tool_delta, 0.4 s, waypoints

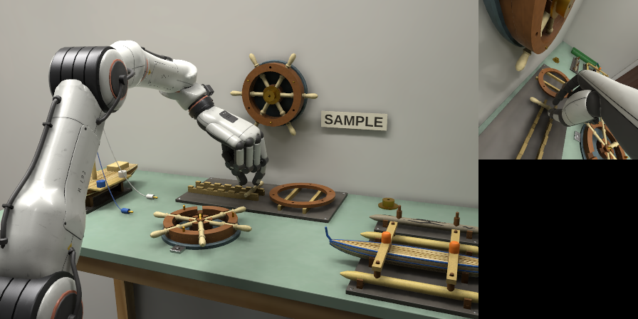R 5 378 1170, 9 99 8, 91 -5 -41, 0, tips 30 55 178, 30 90 178, 8 51 103, -13 47 96, -28 48 88. Base. Camera 436, -1 27 96, 100 3 0

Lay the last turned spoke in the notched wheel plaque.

R498499518500500500500t501500500i501499500m499500500r499500499l501501500 B500500500
